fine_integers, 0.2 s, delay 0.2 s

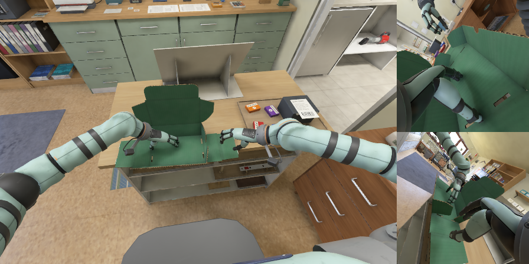R 398 -168 952, 19 31 -93, 49 79 36, 39, tips 13 14 105, 18 65 106, 3 66 106. L 473 72 872, 13 -3 -99, -3 100 -3, 81, tips 13 11 102, 18 -89 104, 3 -90 105. Base. Head -8 50. Camera 90 -10 1452, 60 -9 -79, -14 -99 1
39835,-16777,95219,8210,28829,5387,3932,1281,1356,10488,1819,6543,10585,333,6553,10584,47348,7155,87172,-428,30146,-452,8060,1262,1115,10202,1786,-8878,10395,337,-9035,10495,0,0,0,-1384,8709

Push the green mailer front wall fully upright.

37453,-12294,97581,10550,28491,3576,8060,1260,-1015,10317,1825,8898,10413,333,8858,10490,47310,7120,86262,-484,30225,-204,7296,1561,510,10330,1779,-8899,10386,240,-8351,10698,2,-2,-1,-1369,8702
